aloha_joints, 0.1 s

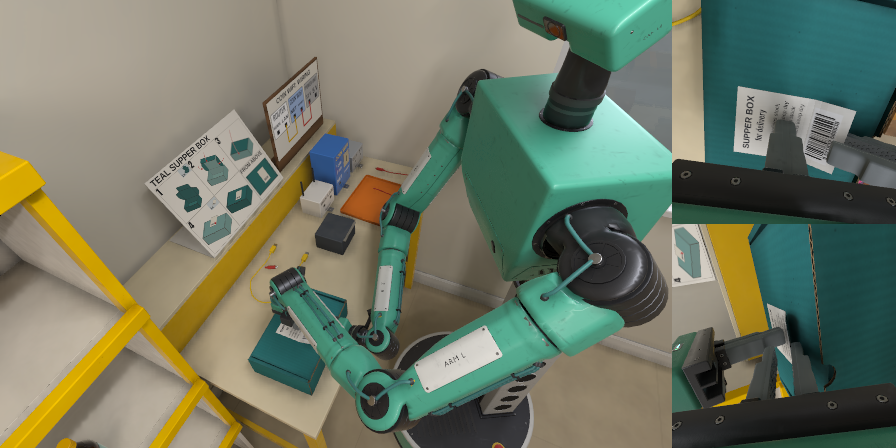R joints 27 2 -82 75 -41 -97 14, 533 14 958, 84 -42 -34, -31 15 -94, 16. L joints 50 10 -76 72 50 -80 123, 585 -12 950, 3 -3 -100, -89 45 -4, 0. Torso joints 913. Base. Camera 446 530 1931, 0 -69 -73, -100 7 -6
[0.870, 0.173, -1.331, 1.252, 0.870, -1.402, 2.147, 0.00, 0.472, 0.033, -1.429, 1.313, -0.710, -1.697, 0.249, 0.15, 0.913, 0.000, 0.000, 0.000]

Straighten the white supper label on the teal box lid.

[0.867, 0.171, -1.331, 1.243, 0.872, -1.396, 2.142, 0.00, 0.473, 0.034, -1.429, 1.314, -0.709, -1.697, 0.248, 0.15, 0.913, 0.000, 0.000, 0.000]
